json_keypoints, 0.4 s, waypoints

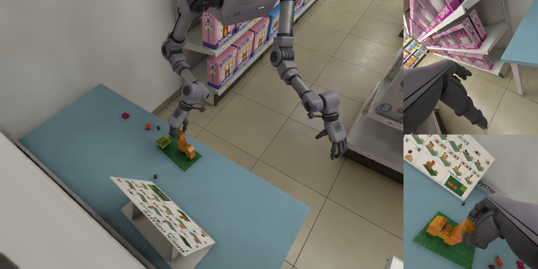R 267 -440 158, 1 -3 -100, 36 -93 3, 30, tips 14 24 124, 22 68 125, 5 68 125, -12 43 56, -28 40 51. L 621 140 163, 0 0 -100, -100 0 0, 96, tips 15 12 123, 26 -105 124, 5 -106 125, -16 -106 122, -40 -102 103. Base. Camera 1022 -606 1121, -58 21 -79, 39 92 -4
{"right": {"points": [266.0, -436.4, 277.5, 257.7, -416.5, 156.9, 275.7, -462.6, 158.3], "thumb": [14.3, 23.5, 124.1], "index": [22.4, 68.0, 125.1], "middle": [5.0, 68.1, 124.6], "ring": [-11.8, 42.7, 55.6], "little": [-27.7, 40.0, 50.6]}, "left": {"points": [621.3, 139.8, 282.6, 563.3, 139.8, 162.6, 679.3, 139.8, 162.6], "thumb": [15.0, 12.0, 123.1], "index": [25.9, -105.4, 124.4], "middle": [5.0, -106.2, 125.3], "ring": [-16.1, -106.3, 121.7], "little": [-39.7, -102.0, 103.2]}, "base": [0.0, 0.0, 0.000]}

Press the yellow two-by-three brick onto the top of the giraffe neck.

{"right": {"points": [265.9, -436.2, 301.9, 255.0, -409.8, 181.1, 278.3, -469.0, 182.8], "thumb": [14.3, 15.5, 124.2], "index": [23.4, 77.2, 125.2], "middle": [5.0, 77.0, 125.6], "ring": [-11.8, 41.2, 60.1], "little": [-27.2, 38.5, 54.1]}, "left": {"points": [621.3, 139.9, 282.5, 563.3, 139.9, 162.5, 679.3, 139.9, 162.5]}, "base": [-0.2, 0.1, 0.000]}
